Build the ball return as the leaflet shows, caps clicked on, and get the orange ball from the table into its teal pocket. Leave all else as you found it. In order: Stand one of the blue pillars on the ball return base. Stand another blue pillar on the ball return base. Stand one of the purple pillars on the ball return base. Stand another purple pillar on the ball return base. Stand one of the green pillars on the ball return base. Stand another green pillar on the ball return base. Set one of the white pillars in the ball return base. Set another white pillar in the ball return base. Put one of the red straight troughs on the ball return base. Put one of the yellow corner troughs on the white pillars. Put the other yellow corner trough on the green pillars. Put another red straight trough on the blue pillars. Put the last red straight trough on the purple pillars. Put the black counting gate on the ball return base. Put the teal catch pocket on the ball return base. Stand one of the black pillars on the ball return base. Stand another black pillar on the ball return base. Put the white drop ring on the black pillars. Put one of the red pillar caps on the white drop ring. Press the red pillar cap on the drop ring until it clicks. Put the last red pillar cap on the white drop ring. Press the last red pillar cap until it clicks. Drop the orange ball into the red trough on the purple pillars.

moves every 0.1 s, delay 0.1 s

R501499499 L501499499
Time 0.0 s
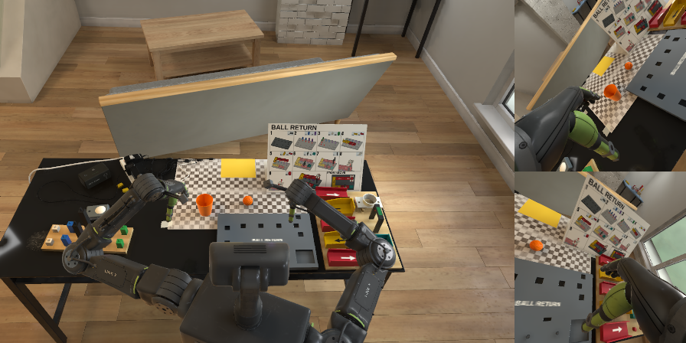C545 R543758463500600500534499594096t515488623i521606624m504606625r487607622l472604602e596738403 L441754457500600500467500406096t515512623i521394624m504394625r487393622l472396602e381751402

R501497499 L501497499
R501492499e499493500 L501492499e500494500
R500485499e499486500 L501485499e500488500
R500479499e499480501 L500478499e500481500
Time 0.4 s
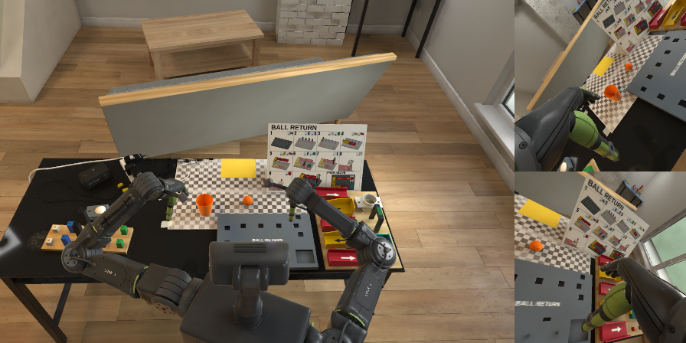C545 R543756463500600500534500594096t515488623i521606624m504606625r487607622l472604602e596737403 L441752457500600499467500406096t515512623i521394624m504394625r487393622l472396602e381749402

R501474499e499477501 L500474499e500476500
R501473499e499476500 L501473499e500475500
R501477498e499477500 L501476499e500478500
R500481498e500481500 L501480499e500482500
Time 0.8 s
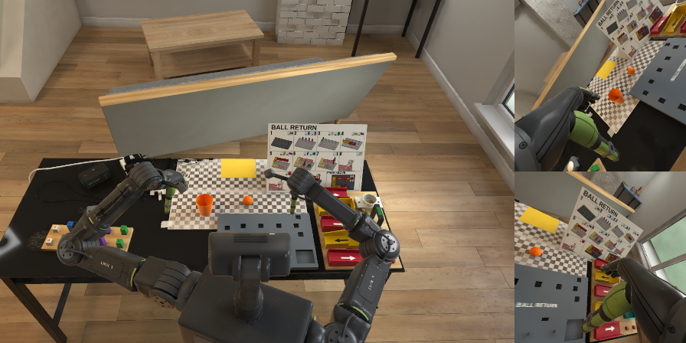C545 R543745463500600500534500594096t515488623i521606624m504606625r487607622l472604602e596727403 L441741457500600500467500406096t515512623i521394624m504394625r487393622l472396602e380739402

R500481499e499481500 L500480498e500483499
R500478499e499480501 L500478498e500482500
R501478499e499480500 L501479499e500482500
R501481499e500481500 L501481499e500483500
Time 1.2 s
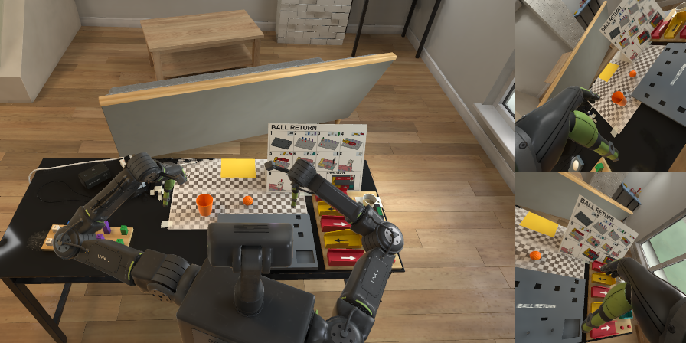C545 R543737463500600500534500594096t515488623i521606624m504606625r487607622l472604602e596718403 L440733457500600500467500406096t515512623i521394624m504394625r487393622l472396602e380731402

R501482499e500482500 L501481499e500483500
R501481498e500482500 L501480498e500483500
R501480498e499481500 L501480499e500483500
R501482498e499483500 L500482499e501484500
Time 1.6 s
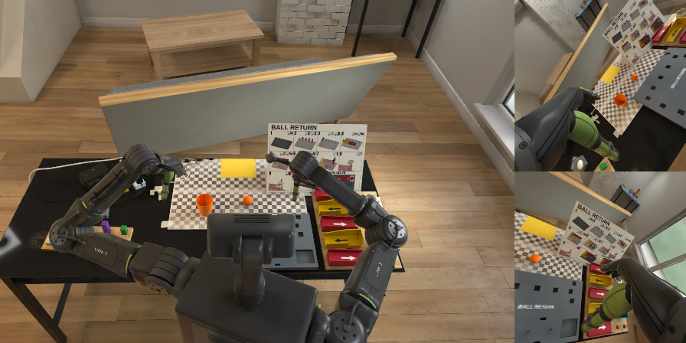C545 R543729463500600500534500594096t515488623i521606624m504606625r487607622l472604602e596710403 L441725457500600500467500406096t515512623i521394624m504394625r487393622l472396602e380722403

R500483499e499484501 L500483498e500486499
R500486499e500485500 L501486498e501489499
L501493499
R501498498
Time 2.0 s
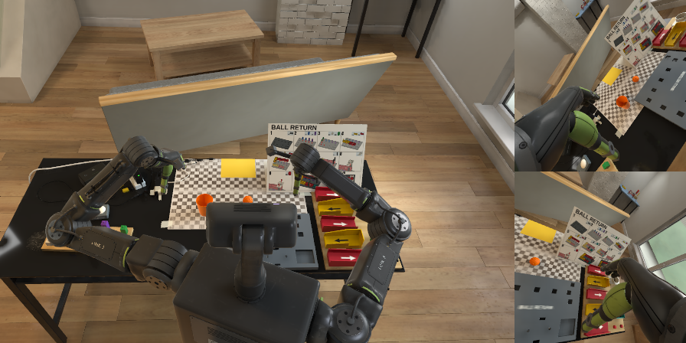C545 R543723463500600500534500594096t515488623i521606624m504606625r487607622l472604602e596703403 L441719457500600500467500406096t515512623i521394624m504394625r487393622l472396602e381716402

hold
hold
hold
hold
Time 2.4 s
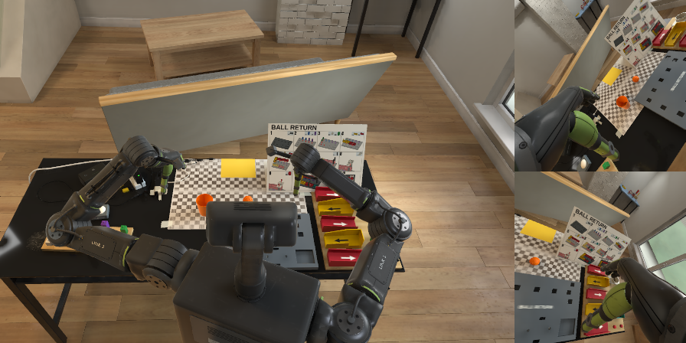C545 R543723463500600500534500594096t515488623i521606624m504606625r487607622l472604602e597703403 L441719457500600500467500406096t515512623i521394624m504394625r487393622l472396602e381716402

B502500507
B508499520
B514499537
B519498551
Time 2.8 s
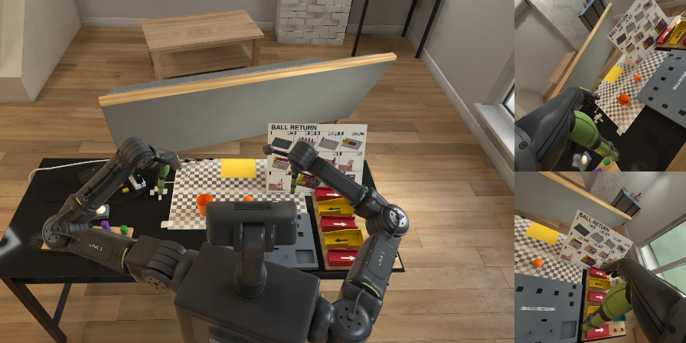C545 R540722465500600501532499595096t515488623i521606624m504606625r487607622l472604602e596703407 L438719456500600500469500405096t515512623i521394624m504394625r487393622l472396602e380716400

B523498562
B525498568
B526499570
B525499566
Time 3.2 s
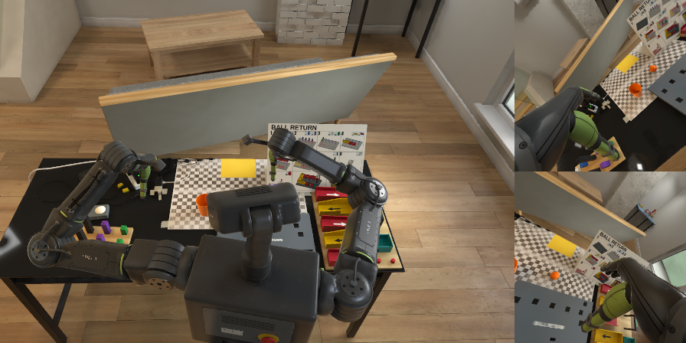C545 R519723481500600500512500599096t515488623i521606624m504606625r487607622l472604602e587703430 L421719452500600500489500401096t515512623i521394624m504394625r487393622l472396602e375716387

B521499557
B516499545
B511499531
B505499514
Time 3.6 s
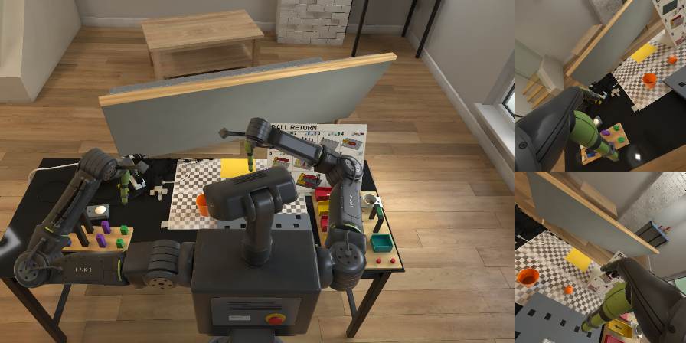C545 R500723490500600500496500600096t515488623i521606624m504606625r487607622l472604602e574703452 L408719446500600500505500400096t515512623i521394624m504394625r487393622l472396602e373716373

hold
hold
hold
hold
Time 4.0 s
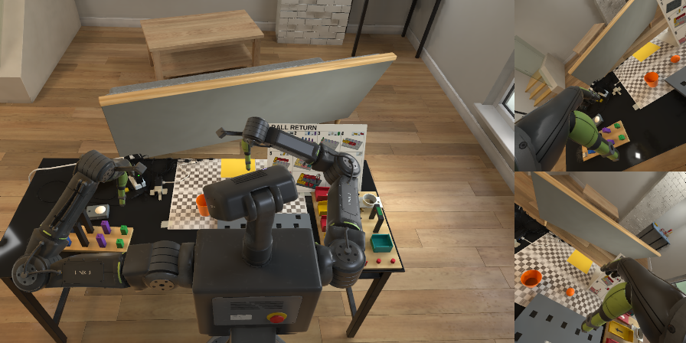C545 R499722490500600501495499600096t515488623i521606624m504606625r487607622l472604602e572703455 L407719444500600500506500400096t515512623i521394624m504394625r487393622l472396602e373716371

E499500
R501499499 E483505
E455514
E425523
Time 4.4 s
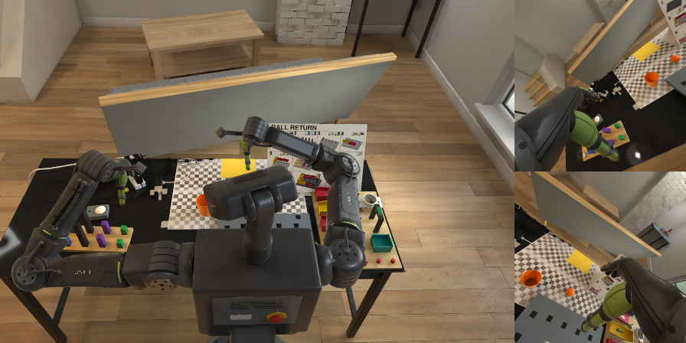C545 R499723490500600500495500600096t515488623i521606624m504606625r487607622l472604602e572703455 L407719445500600499506499400096t515512623i521394624m504394625r487393622l472396602e373716371

E410528
E415526
E442518
hold
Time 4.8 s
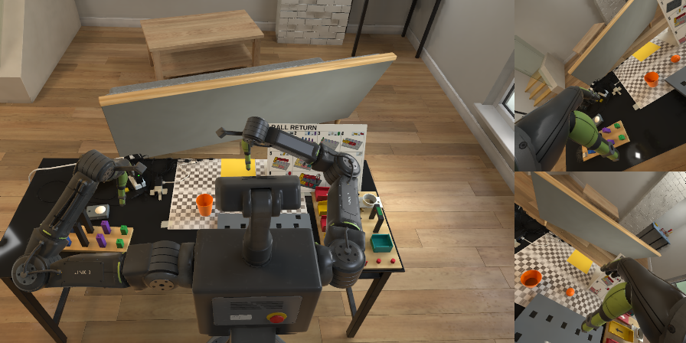C545 R499723490500600500495500600096t515488623i521606624m504606625r487607622l472604602e572703455 L407719445500600500506500400096t515512623i521394624m504394625r487393622l472396602e373716371

hold
hold
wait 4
R500499498500500501500
R498501497498500503500
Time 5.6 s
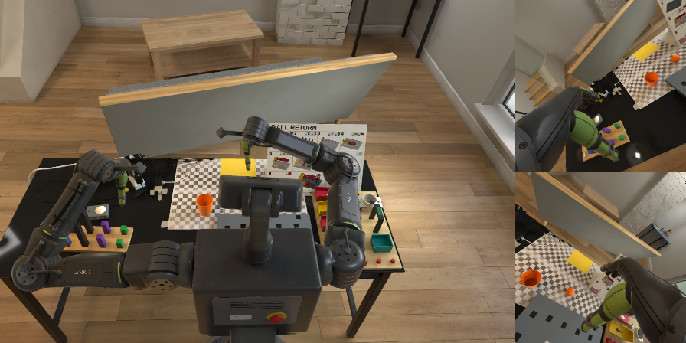C545 R499723490500600500495500600096t515488623i521606624m504606625r487607622l472604602e572703455 L407719445500600500506500400096t515512623i521394624m504394625r487393622l472396602e373716371

R495504494496499506500
R492506492494498509500e502508500
R488507489492498512500e505508500
R485506485489499515500e507511499
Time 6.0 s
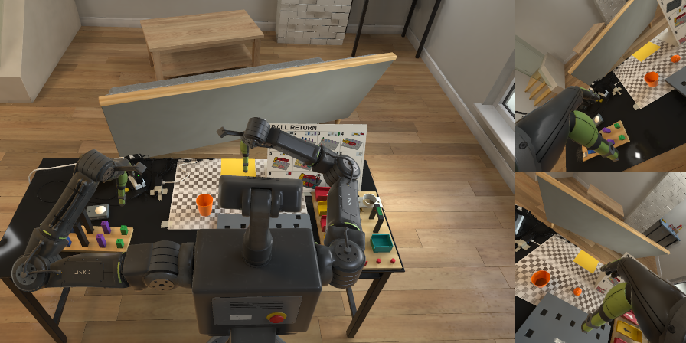C545 R496725488492600495494504600096t515488623i521606624m504606625r487607622l472604602e573705455 L407719445500600500506500400096t515512623i521394624m504394625r487393622l472396602e373716371

R482506481486499519500e505515499
R480503478484499522500e508518498
R479501475481500525500e510521497
R479495472477501527500e510523496
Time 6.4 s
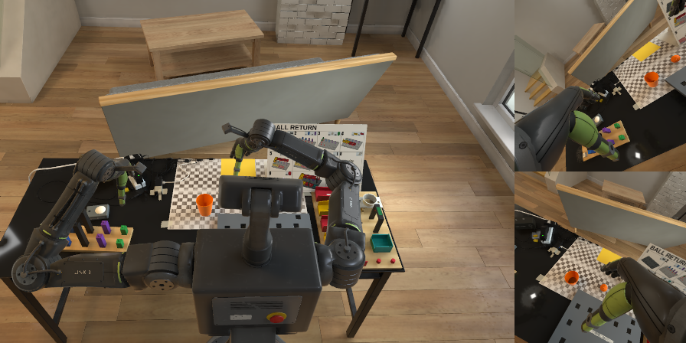C545 R487727480466591476488521597096t515488623i521606624m504606625r487607622l472604602e575711455 L407719445500600500506500400096t515512623i521394624m504394625r487393622l472396602e373716371

R480488471473502530500e510524495
R483479471470504532500e513526493
R488470474466505533500e514528491
R494462478462506534500e514529489
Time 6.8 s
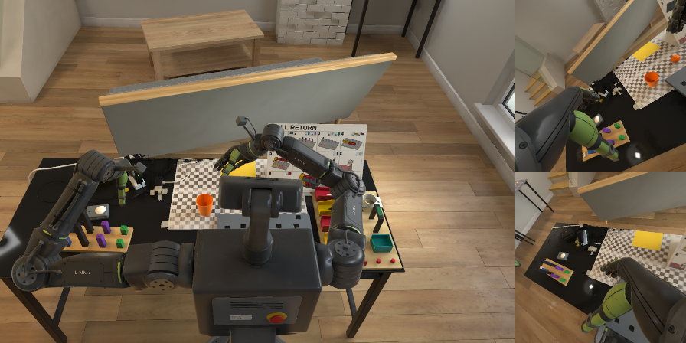C545 R476721467432554450476548584096t515488623i521606624m504606625r487607622l472604602e581721452 L407719445500600500506500400096t515512623i521394624m504394625r487393622l472396602e373716371

R503455485458507535500e516530486
R513450494454507535500e517531484
R523449506450507535500e517531482
R534450518447507535500e517531479
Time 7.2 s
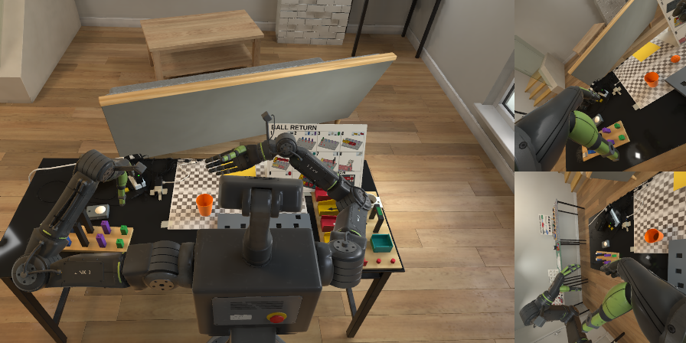C545 R476700460418481447451571551096t515488623i521606624m504606625r487607622l472604602e587734446 L407719445500600500506500400096t515512623i521394624m504394625r487393622l472396602e373716371

R546455529445507535500e518530476
R556466540442506536500e519528474
R564481548441504536500e518528472
R569496553440503536500e517526470
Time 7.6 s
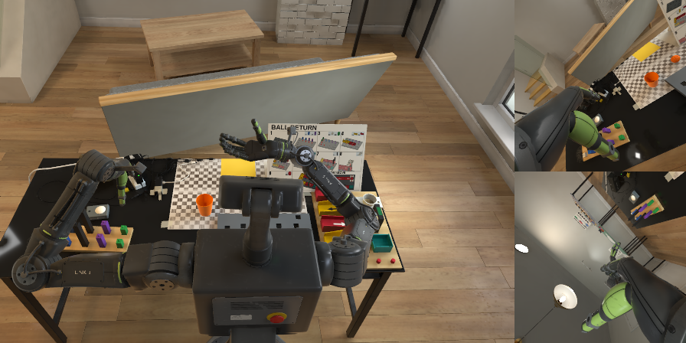C545 R495679474444417499417556502096t515488623i521606624m504606625r487607622l472604602e595746437 L407719445500600500506500400096t515512623i521394624m504394625r487393622l472396602e373716371

R573513555440503537500e517523468
R574528552442504537500
R572538548445505536500
R570542543449507535500
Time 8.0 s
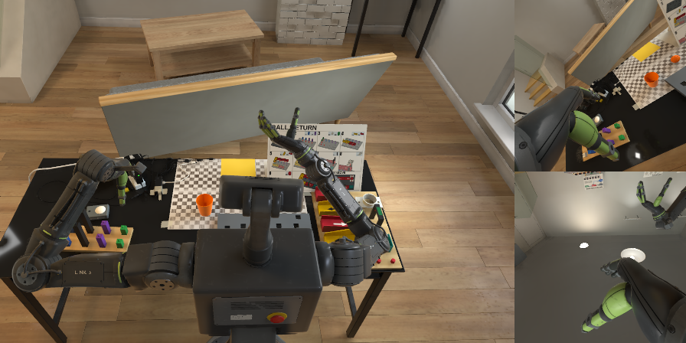C545 R527683499490432572402495481096t515488623i521606624m504606625r487607622l472604602e603754423 L407719445500600500506500400096t515512623i521394624m504394625r487393622l472396602e373716371

R566542537455510533500e508507485
R562540531459513531500e504505491
R558540523462513529500e503502495
R553539514464513527500e503499497
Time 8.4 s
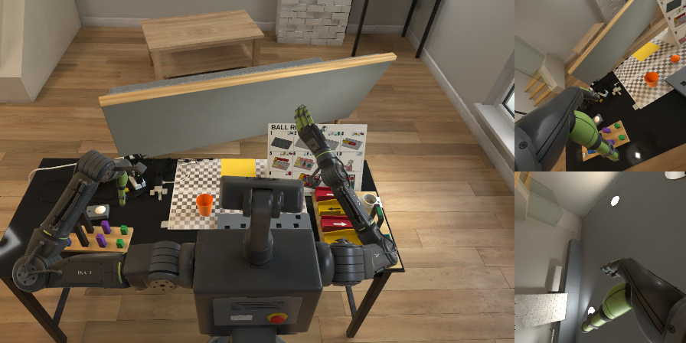C545 R556703517520496598418445515096t515488623i521606624m504606625r487607622l472604602e608757416 L407719445500600500506500400096t515512623i521394624m504394625r487393622l472396602e373716371

R546540506465512526500e503498498
R540540497466511525500e503498498
R536541488467510523500e505499496
R536542479467510521500e508499492
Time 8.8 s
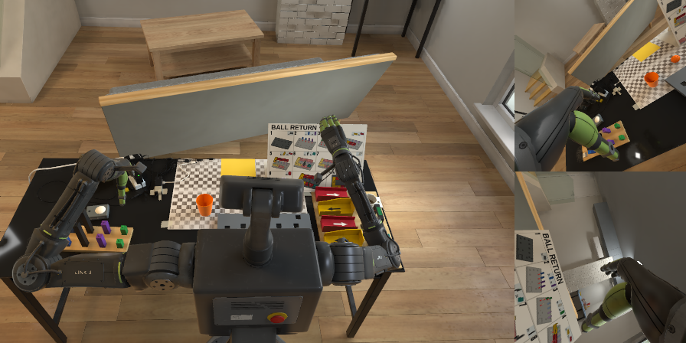C545 R577723519525553581449436558096t515488623i521606624m504606625r487607622l472604602e610756415 L407719445500600500506500400096t515512623i521394624m504394625r487393622l472396602e373716371

R541543469468510520500e512499485
R546541461471510516500e516499477
R547535458475509512500e519498472
R544526459480508508500e519495472
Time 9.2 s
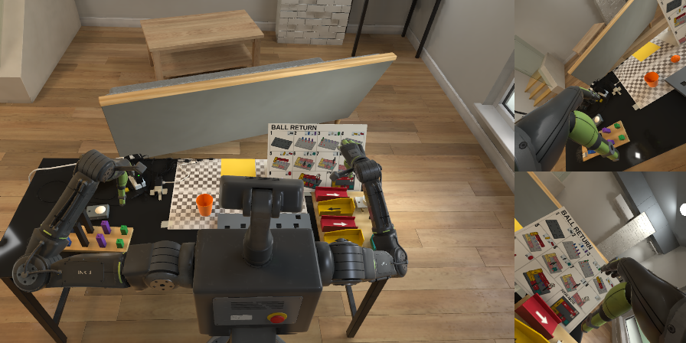C545 R593744506512589545476459588096t515488623i521606624m504606625r487607622l472604602e615756407 L407719445500600500506500400096t515512623i521394624m504394625r487393622l472396602e373716371

R539518461483507505500
R533512464486506504500
R528508467488504503500
R523505471489503503500e513490481
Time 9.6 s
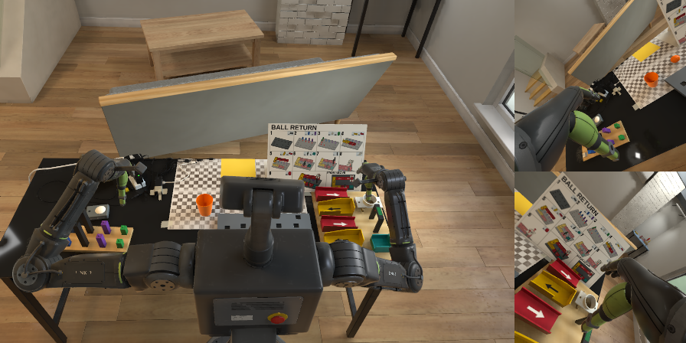C545 R609753488505598520489481598096t515488623i521606624m504606625r487607622l472604602e622754395 L407719445500600500506500400096t515512623i521394624m504394625r487393622l472396602e373716371

R518502475491503502500e512489484
R514500478493502501500e509491487
R511499482494501501500e507493490
R509499486495501501500e506493492
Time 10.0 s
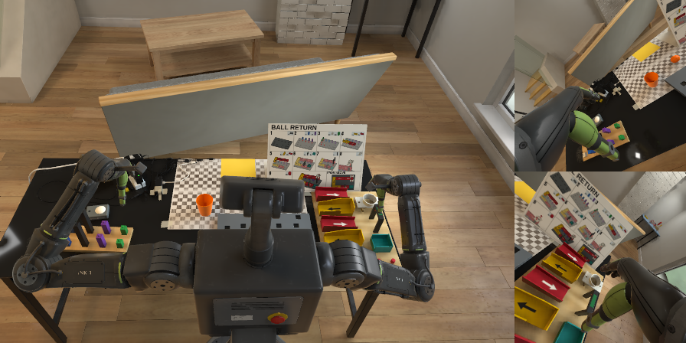C545 R617755476502600506493494600096t515488623i521606624m504606625r487607622l472604602e626751388 L407719445500600500506500400096t515512623i521394624m504394625r487393622l472396602e373716371

R506499489496501501500e505494494
R504498493497501501500
R502499497
hold
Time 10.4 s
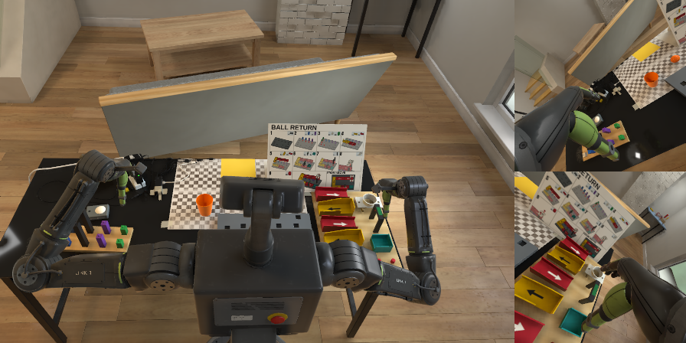C545 R620755471500600500495500600096t515488623i521606624m504606625r487607622l472604602e628749385 L407719444500600500506500400096t515512623i521394624m504394625r487393622l472396602e373716371

hold
hold
Li498500500m500512501r500507501l500501500
Li496500500m500543488r500533498l502518507
Li495500500m501559464r502561474l505549500
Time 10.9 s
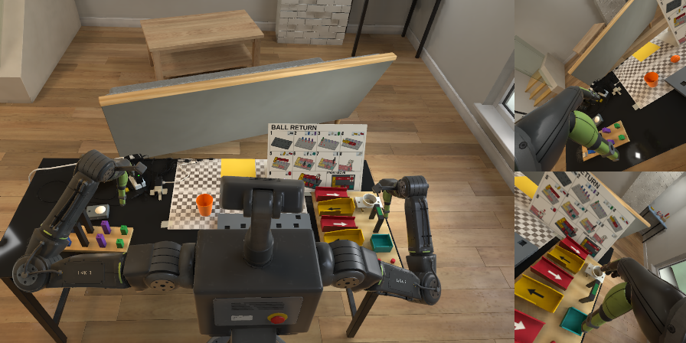C545 R620755471500600500495500600096t515488623i521606624m504606625r487607622l472604602e628749385 L407719445500600500506500400096t515512623i520394624m504401626r487398622l472397603e373716371

Lm502544454r502555453l507563474
Li498500500m502520465r504531452l505544455
Lr502506471l503515461
Lm500502493r500501488l501501482
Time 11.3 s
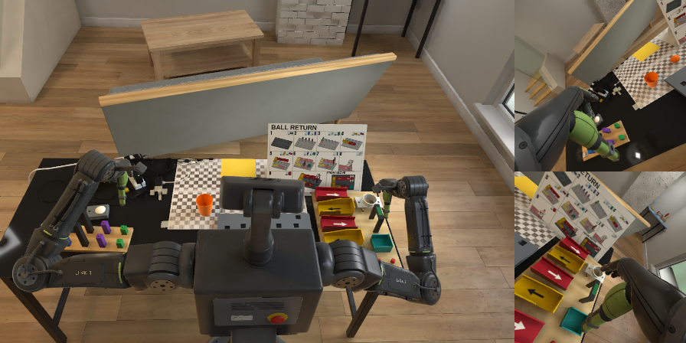C545 R620755471500600500495500600096t515488623i521606624m504606625r487607622l472604602e628749385 L407719444500600500506500400072t515512623i516396624m506455580r490460575l478462572e373716371

Lr500500494l501500493
L497496500t500490501i500510501m500500497l501500496
L490490500t500488501i500511501
L479495501t500486501i500514501
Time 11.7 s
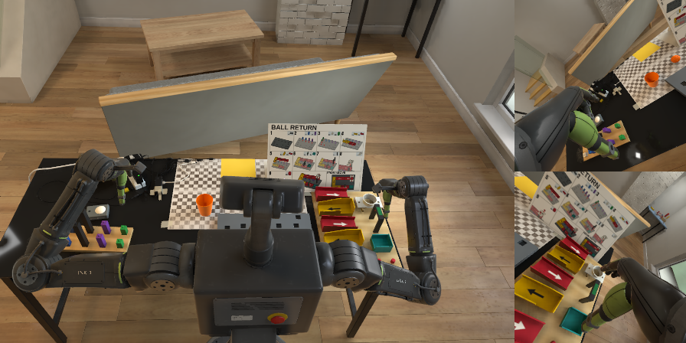C545 R620755471500600500495500600096t515488623i521606624m504606625r487607622l472604602e628749385 L407718445500600500506500400068t515510624i516397625m506457575r490460566l479461561e373716371

L466514502500501500500t500488500i500513500
L457531503t500487500i500513500
L452539503500501500500t500487500i500512500
L452539503500501501500t500488500i500512500
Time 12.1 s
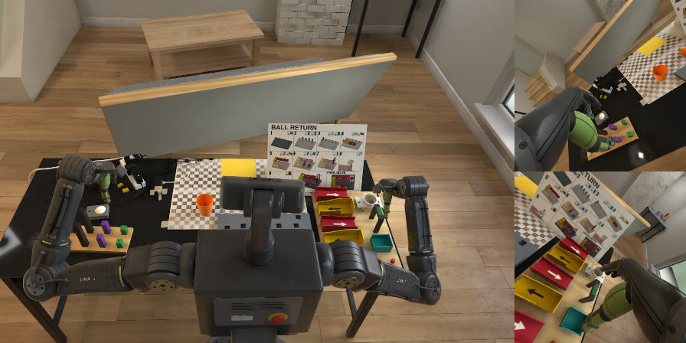C545 R620755471500600500495500600096t515488623i521606624m504606625r487607622l472604602e628749385 L392725446501600500505500400039t515491624i516417625m506456575r490460566l479461560e375727371

L452539502t500490500i500510500e512528489
L452539502500501501500t500492500i500505500
L452539503t500498500i500503500
L452540503501501502500t500497500i499502500
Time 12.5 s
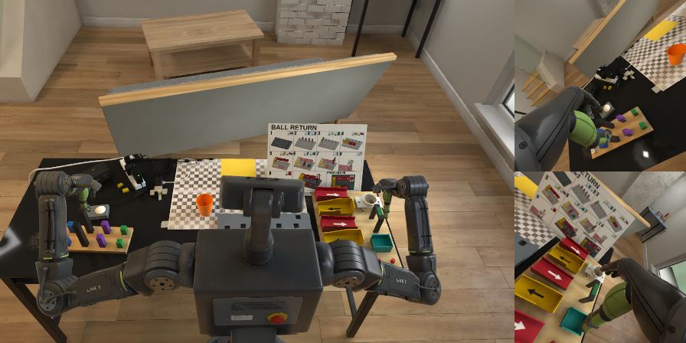C545 R620755471500600500495500600096t515488623i521606624m504606625r487607622l472604602e628748385 L371743447501600499503499400022t515479624i516428625m506456575r490460566l479461560e380740367

L452540503t500495499i500507499m500500499l500500499
L452539503500501501500t500498500i500501500m500500499
L453539503i500499500m500500501
L458538502m500500501
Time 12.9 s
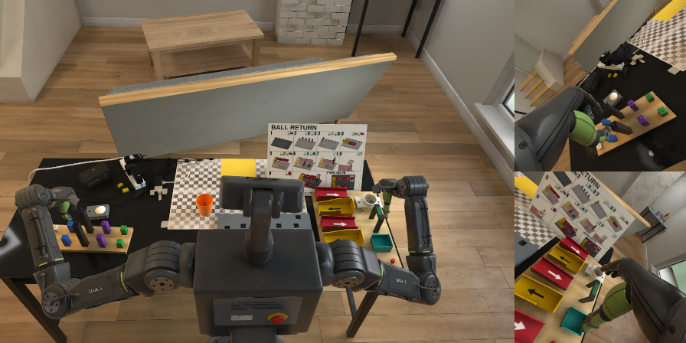C545 R620755471500600500495500600096t515488623i521606624m504606625r487607622l472604602e628748385 L351760449501600499501499400017t515476624i516431625m506457574r490460566l479461559e382744367

L467536502501500502500
L477532501
L485528501
L490525501
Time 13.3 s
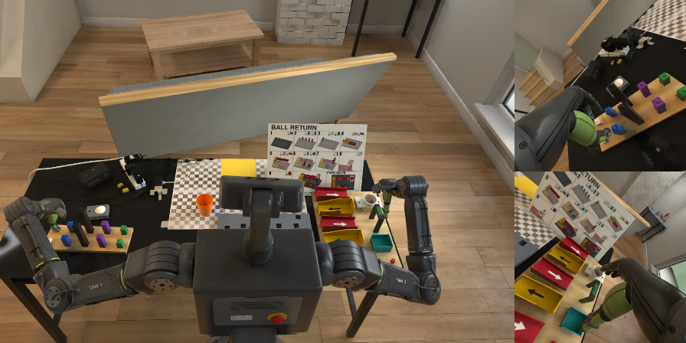C545 R620755471500600500495500600096t515488623i521606624m504606625r487607622l472604602e628748385 L338776450500600500500500400019t515477624i515429625m506457575r490460566l479461559e382744370

L493525501
L495525501
L497523500
L499517500
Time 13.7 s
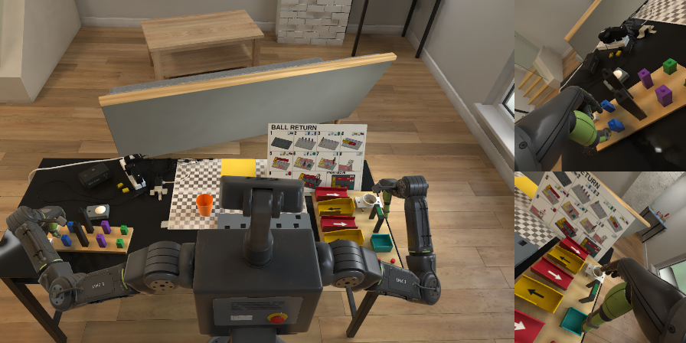C545 R620755471500600500495500600096t515488623i521606624m504606625r487607622l472604602e628748385 L335786450500600500500500400019t515477624i515429625m506457575r490460566l479461559e384746373

L499507500
hold
hold
L501499500
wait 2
L501498500
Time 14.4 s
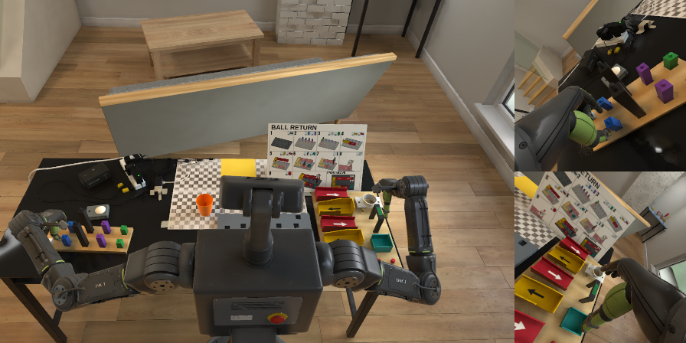C545 R620755471500600500495500600096t515488623i521606624m504606625r487607622l472604602e628748385 L335791450500600500501500400019t515477624i515429625m506457575r490460566l479461559e385748374

hold
hold
hold
L501507498
L501516497
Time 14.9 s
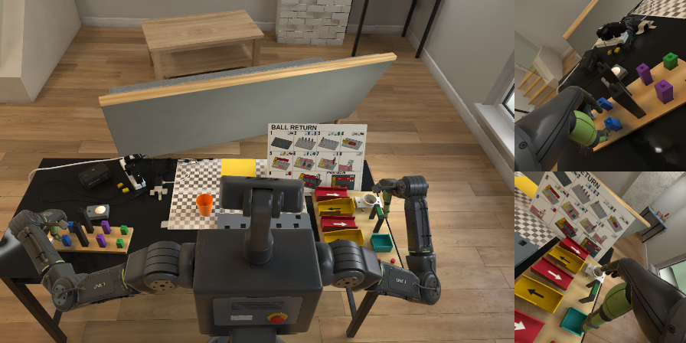C545 R620755471500600500495500600096t515488623i521606624m504606625r487607622l472604602e628748385 L335790450500600500501500400019t515477624i515429625m506457575r490460566l479461559e385748373

L501519498
L500515500t500494500i500504500
L500509500
Li500504500
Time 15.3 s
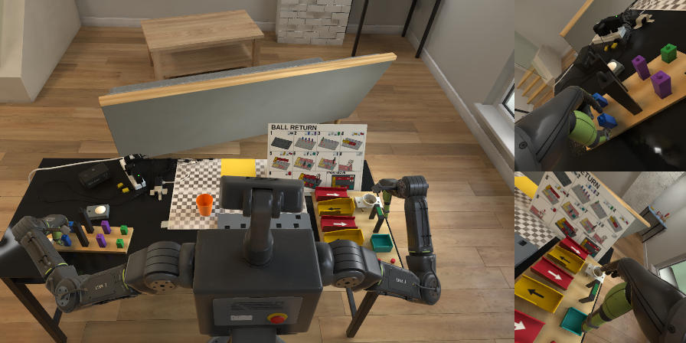C545 R620755471500600500495500600096t515488623i521606624m504606625r487607622l472604602e628748385 L335797449500600500501500400018t515476624i515430625m506457575r490460566l479461559e386750374

Lt500495500i500504500
Lt500496500i500504500
Lt500496500i500504500
Lt500495500i500505500
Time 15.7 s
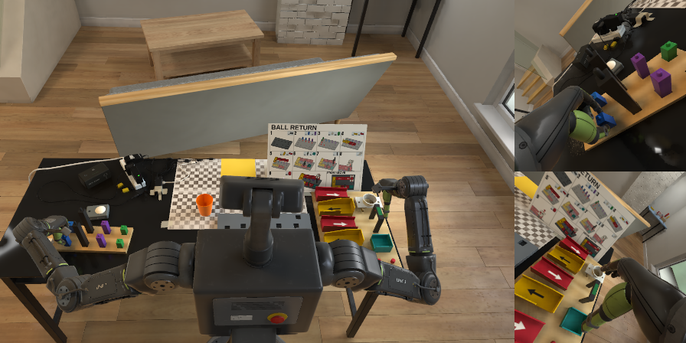C545 R620755471500600500495500600096t515488623i521606624m504606625r487607622l472604602e628748385 L335798449500600500501500400008t515469625i516435625m506457575r490460566l479461559e386751374

Lt500498499i500502499
Lt501492498i501507498m500500498r500500499l500500499
Lt501487496i502512496m500500497r500500497l501500497
L501498500t501486495i502513496m500500497
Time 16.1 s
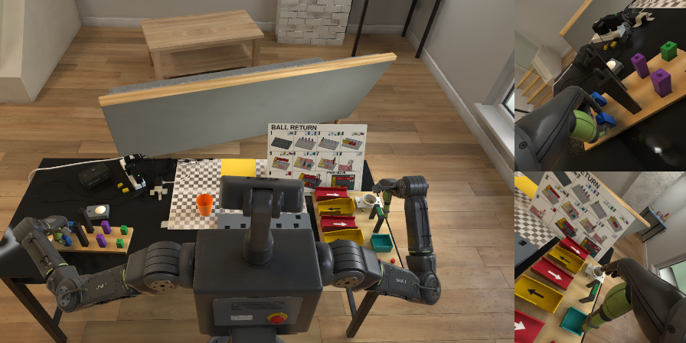C545 R620755471500600500495500600096t515488623i521606624m504606625r487607622l472604602e628748385 L335798449500600500501500400006t515468624i516436625m506456574r490460565l479461559e386751374

L501491500t501486495i502514495m500500497r500500497
L500482500i502514496m500500497r500500497l501500498
L500470500m500500497l501500498
L501460500m500500497r500500497l500500498
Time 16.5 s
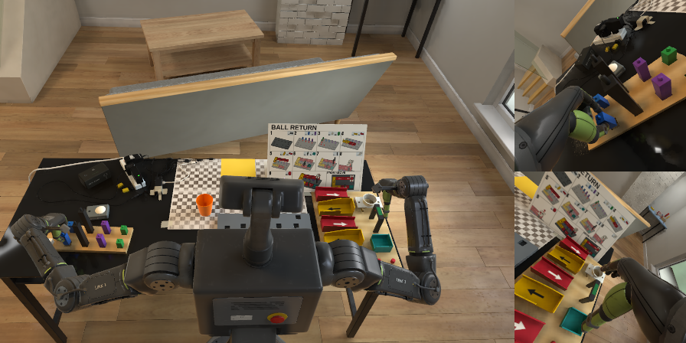C545 R620755471500600500495500600096t515488623i521606624m504606625r487607622l472604602e628748385 L335794449500600500501500400005t515467624i516437625m506456570r490460561l479461556e386750373

L501447500m500500497l500500498
L501439500m500500497r500499497l500500498
L502433500
L506434501m500500497l500499498
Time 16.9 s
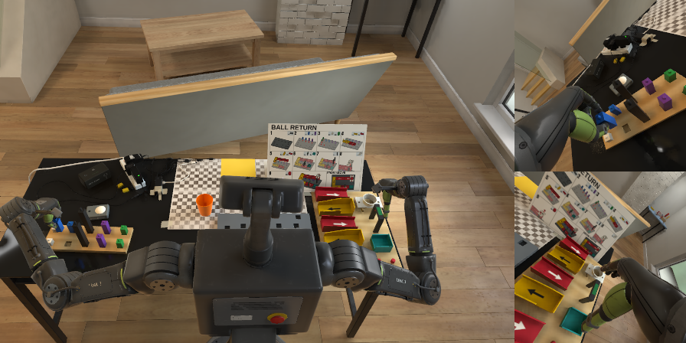C545 R620755471500600500495500600096t515488623i521606624m504606625r487607622l472604602e628748385 L335770449499600500501500400005t515466624i516437625m506456566r490460558l479461553e381742372

L522445504
L540459508m500499498r499499499
L555482510e504509493
L563502511500500499500t502487496m500499499r500499499l500499499
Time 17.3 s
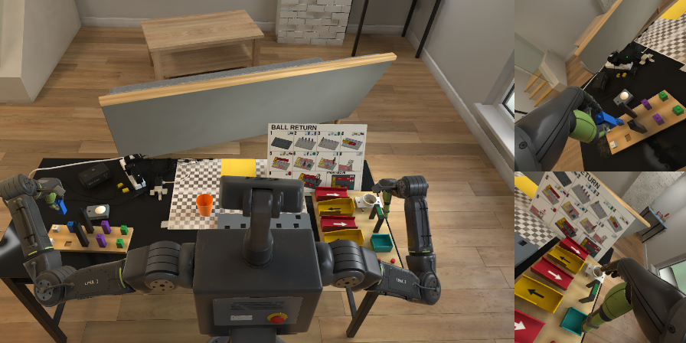C545 R620755471500600500495500600096t515488623i521606624m504606625r487607622l472604602e628748385 L347749452499600500501500400005t515466624i516437625m507456564r490459557l479460552e378736371

L565513512
L565515512
L564515512500500499500r500498499l500499500
L565515512
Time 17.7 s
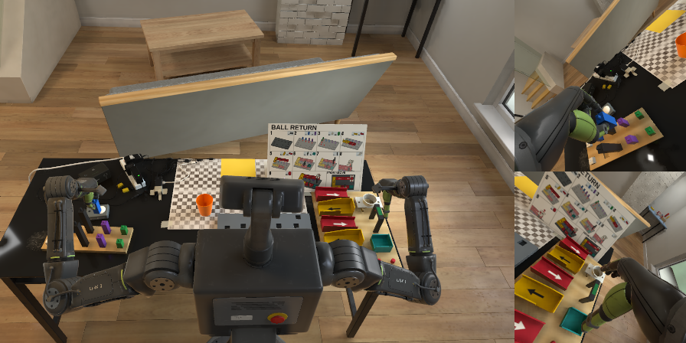C545 R620755471500600500495500600096t515488623i521606624m504606625r487607622l472604602e628748385 L375754456499600500501500400005t515467624i516437625m507455563r490458556l478459551e382744369

L564515512500499499500
L564515512
L564515512
L563514512
